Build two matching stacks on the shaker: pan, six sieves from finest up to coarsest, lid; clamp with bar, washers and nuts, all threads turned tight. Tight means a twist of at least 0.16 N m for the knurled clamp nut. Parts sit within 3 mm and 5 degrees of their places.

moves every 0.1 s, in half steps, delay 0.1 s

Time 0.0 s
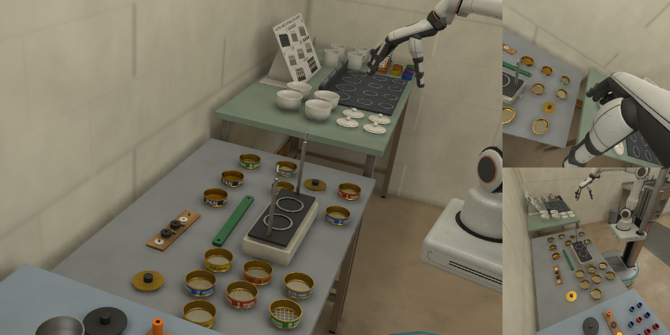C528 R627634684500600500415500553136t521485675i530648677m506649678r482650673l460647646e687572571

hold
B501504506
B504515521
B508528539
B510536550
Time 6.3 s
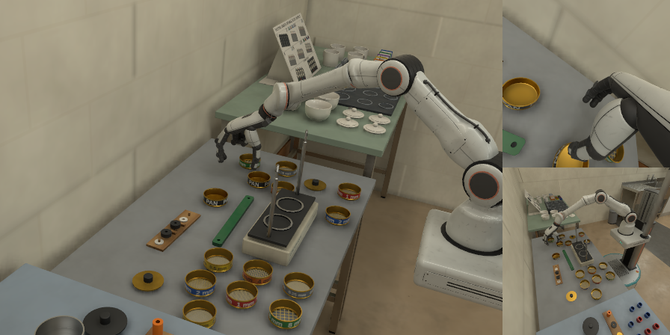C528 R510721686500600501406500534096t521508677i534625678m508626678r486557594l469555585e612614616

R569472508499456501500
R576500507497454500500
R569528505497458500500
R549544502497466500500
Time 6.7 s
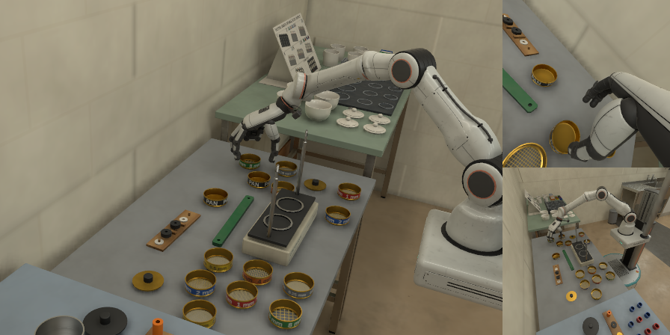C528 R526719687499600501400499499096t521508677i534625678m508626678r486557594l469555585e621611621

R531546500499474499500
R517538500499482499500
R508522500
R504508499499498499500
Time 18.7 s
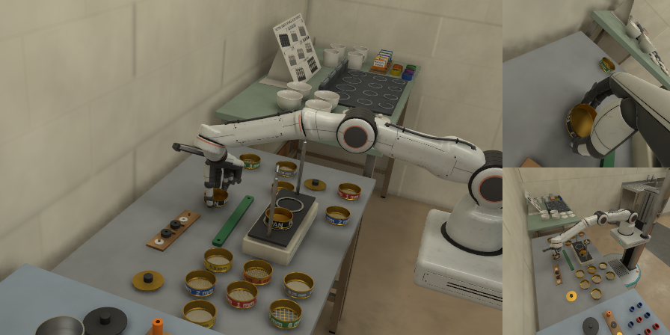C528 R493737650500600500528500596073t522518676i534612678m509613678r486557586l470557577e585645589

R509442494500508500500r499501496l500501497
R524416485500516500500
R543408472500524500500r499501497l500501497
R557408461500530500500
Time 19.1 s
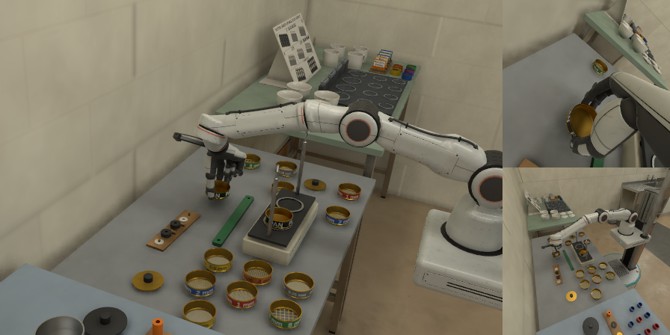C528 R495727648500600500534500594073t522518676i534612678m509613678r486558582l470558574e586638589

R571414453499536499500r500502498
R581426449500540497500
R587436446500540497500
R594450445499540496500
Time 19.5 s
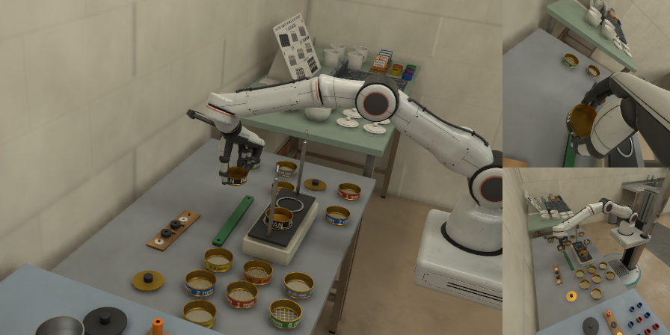C528 R511707637498600501560500580073t522518676i534612678m509613678r486560580l469559573e595614583

R600460448497540497500
R605476451497540497500
R608492456499538496500
R605518471497532494500
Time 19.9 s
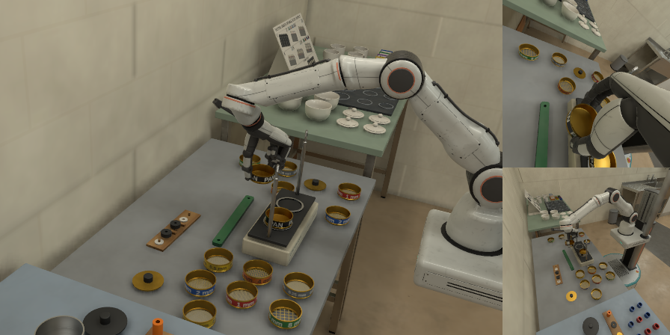C528 R529701627498600501578501562073t522518676i534612678m509613678r486560580l469559572e603602580

R592538486497526494500
R568552501499518496500
R542556506497510497500
R523548506
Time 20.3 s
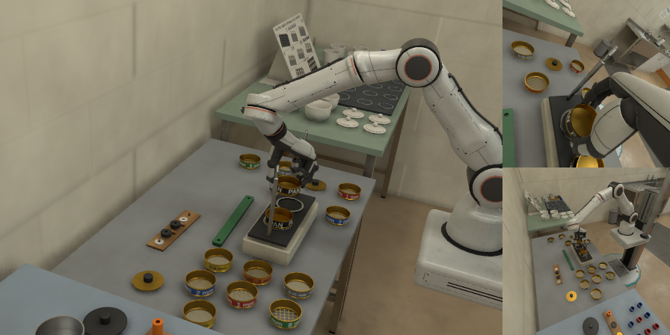C528 R549709624499600501589501546073t522518676i534612678m509613678r486560580l469559572e610595581

R511534503
R504516501501500499500
hold
R501498499
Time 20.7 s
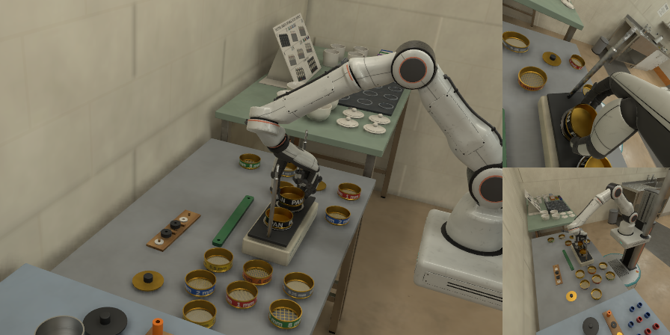C528 R551716624500600500589500545073t522518676i534612678m509613678r486560580l469559572e608597582

hold
hold
hold
R500500503
R501504504
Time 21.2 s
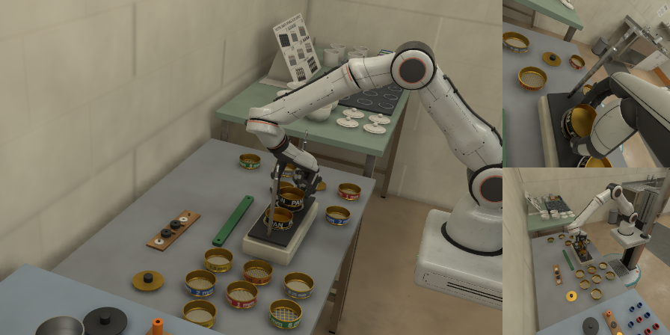C528 R550716624500600500589500545073t522518676i534612678m509613678r486560580l469559572e608597582

R503510503
R501514501
R501514501
R503510500
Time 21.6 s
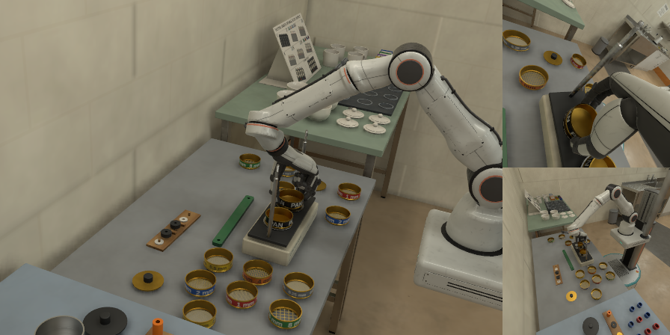C528 R550719625500600500589500545073t522518676i534612678m509613678r486560580l469559572e607598582

hold
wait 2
Rt500509500i500495500m500495500
Rt501500500i500499500m500499500
R500496500t500499500i500501500m500501500
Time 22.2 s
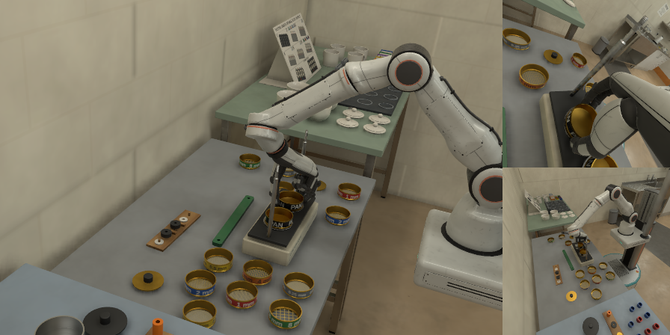C528 R550720625500600500589500545074t522517677i534612678m509613678r486560580l469559572e606599583

R500494500t500499500i500502500m500502500
R503490500t500499500i500503500m500503500
R503482500t500498500i500503500m500503500
R503464500t500493500i500509500m500508500r500500504l500499502
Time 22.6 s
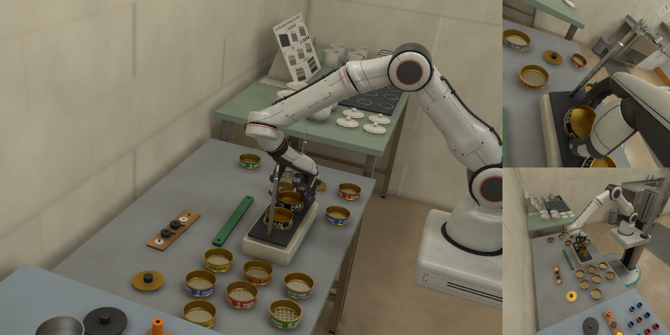C528 R550719625500600500589500545078t522515677i534614678m509616678r486560580l469559572e607599582

R506442500t500492500i500510500m500509500r500498505l501497508
R514416503r500496507l500499506
R522398509r500498508l500499503
R526390524l500500502
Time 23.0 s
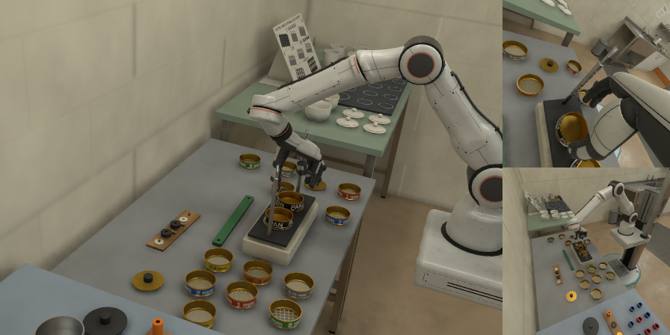C528 R552704625500600500589500545095t522508677i534624678m509625678r486557586l469557579e612593581

R525398540r500501505l501500503
R522410563r500500503l501500502
R518422582499498499500r500500503l500500502
R513442602500496500500l500500502
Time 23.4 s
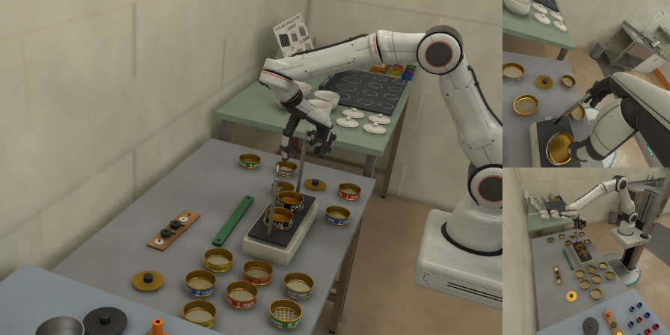C528 R557683636500600500589500545096t522507677i534625678m509625678r486557592l469557581e622586582

R508466609501496499500
R504492613501496499500l501499502
R500510615503496500500
R498524616503496500500
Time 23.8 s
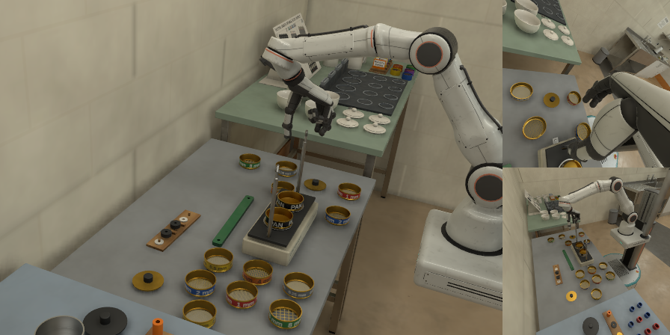C528 R558677659500600499588500548096t522507677i534625678m509625678r486557594l470556584e621589590

R497536612503494500500
R494550609
R494560600503496503500
R494570595503494503500
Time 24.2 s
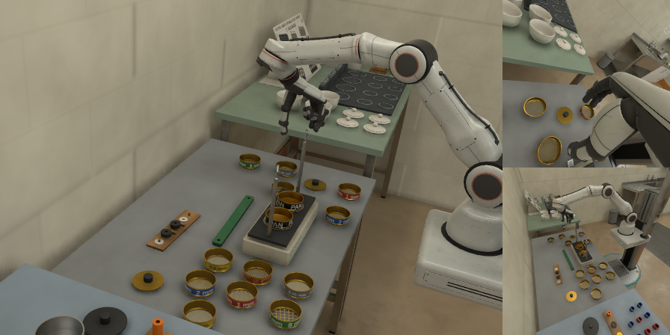C528 R556686683501600499586500551096t522507677i534625678m509625678r486557594l470556584e614600603

R494576589
R493584585503496500500t499501500
R493590576504494501500
R495594564
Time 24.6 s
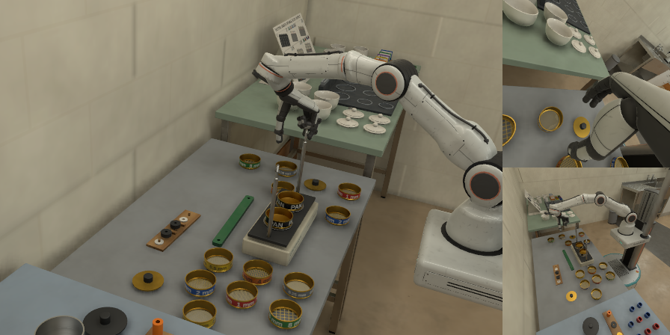C528 R555705704501600499584500554096t521508677i534625678m509625678r486557594l470556584e607622617

R496590551503496503500
R498582535
R497570523
R500552511
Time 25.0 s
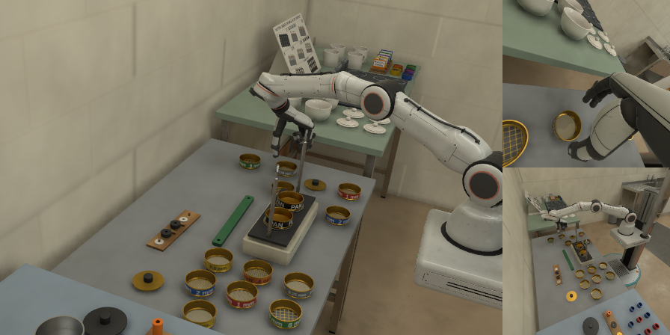C528 R554721711501600499583500555096t521508677i534625678m509625678r486557594l470556584e605634622

R501538504
R500518500
hold
R501498499
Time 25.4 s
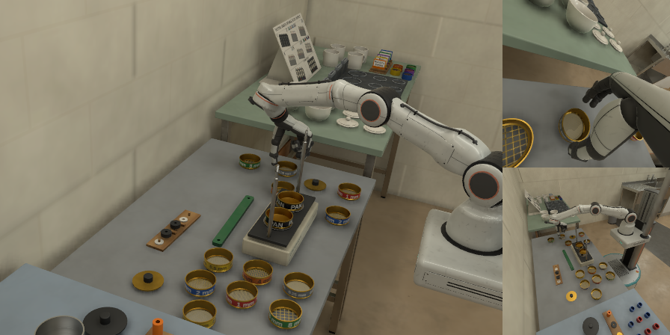C528 R554728713500600500583500556096t521508677i534625678m509625678r486557594l470556584e605640623

hold
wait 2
R500498497
R501498496
hold
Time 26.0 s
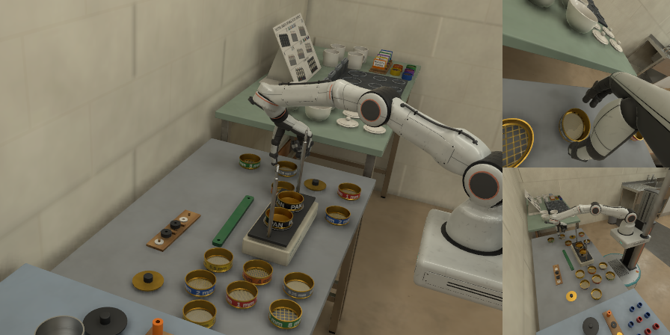C528 R554728713500600500583500556096t521508677i534625678m509625678r486557594l470556584e605640623

hold
hold
R500514500t500505500i500494500m500494500
R499530501t500511500i500488500m500489500
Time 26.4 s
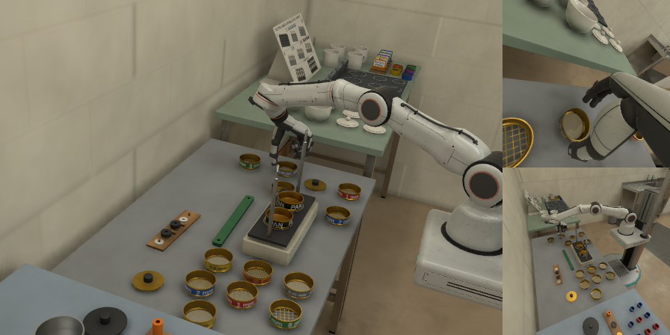C528 R554728713500600500583500556096t521508677i534625678m509625678r486557594l470556584e605640623

R499540501t500512500i500488500m500488500
R500532500t500511500i500495500m500495500
R501522499t500498500m500495500
R501512499t501504500i499497500m500497499r500500499
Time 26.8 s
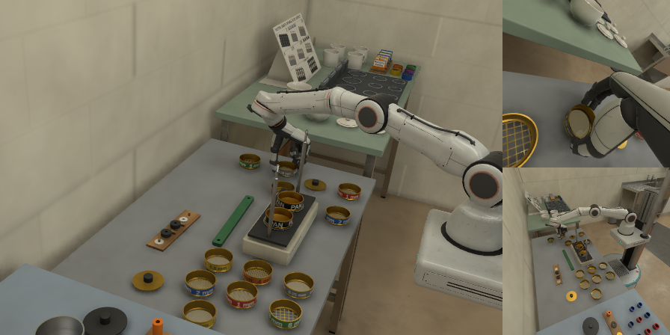C528 R553736713500600500583500556076t521517677i534615678m509615678r486557594l470556584e604646624

R501506499t501511499i499493500m500494499r500500496l500500496
Rt501519498i499491499m500493498l501501496
Rr500500496
Rt501519498i499490499m500491499r500500496l501501497
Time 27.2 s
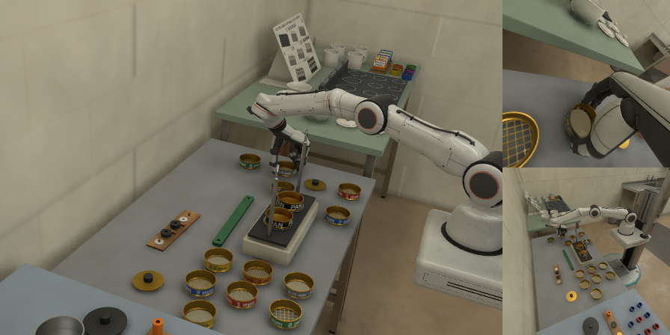C528 R553737713500600500583500556074t521518677i534613678m509613678r486557590l470556581e604646624

Rr500500496l501501497
Rr500500496l500501497
R501494499r500501496l500501497
R499470496
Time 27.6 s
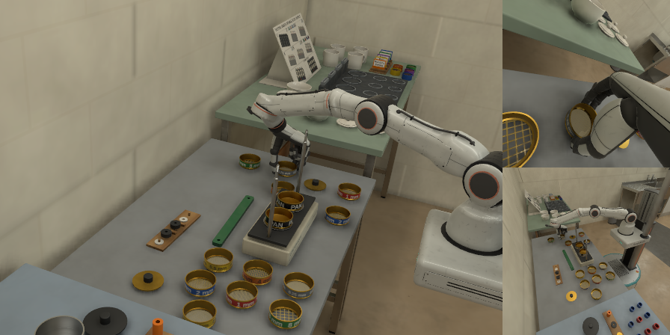C528 R553737713500600500583500556073t521518677i533613678m509613678r486557586l470558577e604646624

R496442490r499501496l500501497
R481418469
R466412444m500491498r499501497l500501497
R453418423
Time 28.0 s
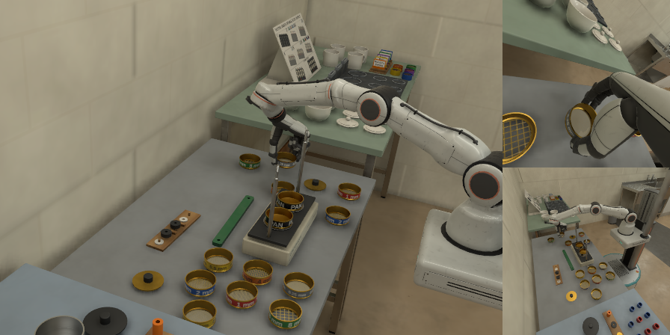C528 R550725709500600500583500556073t521518677i533613678m509613678r486558582l469559574e604639622

R449430413r500502498
R449438404499502499500
R452446399499504499500
R454450395500504500500r499502499
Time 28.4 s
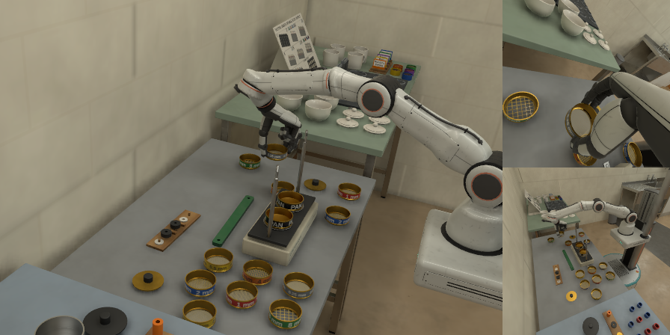C528 R539710690500600500584500555073t521518677i533613678m509613678r486560580l469559572e600629612

R456454392499506499500
R462458392497506500500
R466462391497506500500
R475464385499506499500
